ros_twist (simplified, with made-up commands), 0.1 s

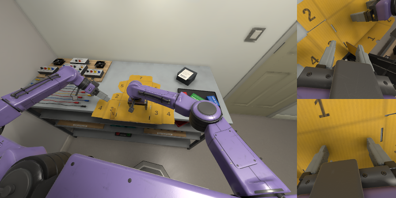R 487 167 866, 11 1 -99, 11 -99 0, 93. L 446 354 970, 7 -62 -78, -59 -66 47, 50. Base. Head 13 53. Camera 120 16 1474, 59 13 -80, 22 -98 0

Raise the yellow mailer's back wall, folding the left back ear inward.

right_twist: {linear: {x: -0.135, y: -0.034, z: 0.071}, angular: {x: 0.08, y: -0.43, z: 0.04}}
right_gripper: {position: 0.094}
left_twist: {linear: {x: 0.128, y: 0.088, z: -0.036}, angular: {x: -0.50, y: 0.28, z: 0.40}}
left_gripper: {position: 0.050}
cmd_vel: {linear: {x: 0.000, y: 0.000}, angular: {z: 0.00}}
head: {pan: 0.00, tilt: 0.00}
